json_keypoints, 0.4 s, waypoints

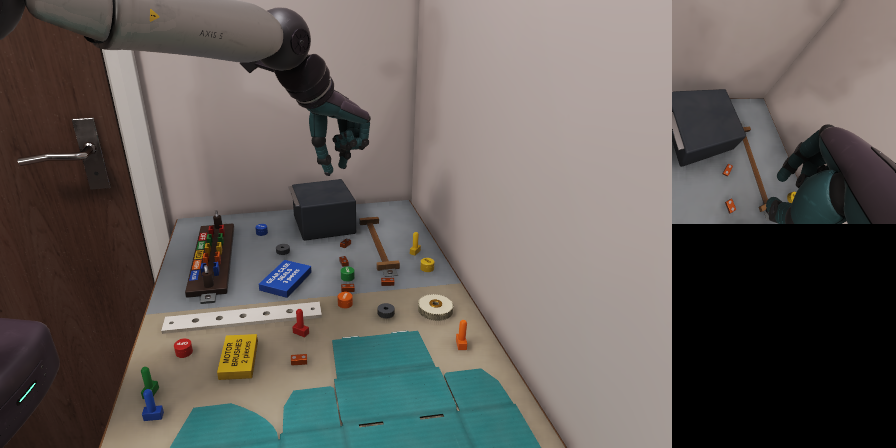R 463 491 193, 0 0 -100, 53 85 0, 9, tips 15 30 124, 15 64 125, 6 44 74, -10 40 66, -21 39 60. Base. Camera 605 -289 483, -16 88 -45, 99 17 -3
{"arm": {"points": [462.5, 490.9, 313.0, 454.8, 478.4, 193.1, 470.2, 503.0, 193.0], "thumb": [15.0, 29.7, 124.1], "index": [15.4, 63.9, 125.2], "middle": [6.2, 43.6, 74.0], "ring": [-9.7, 40.3, 65.8], "little": [-21.2, 38.9, 59.6]}, "base": [0.0, 0.0, 0.000]}

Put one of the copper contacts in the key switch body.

{"arm": {"points": [469.2, 494.9, 208.1, 457.9, 486.1, 88.1, 477.4, 507.7, 88.2], "thumb": [15.0, 29.2, 124.4], "index": [14.6, 64.5, 125.7], "middle": [6.1, 43.5, 73.9], "ring": [-9.8, 40.3, 65.2], "little": [-21.4, 39.0, 58.9]}, "base": [-0.1, 0.1, 0.000]}
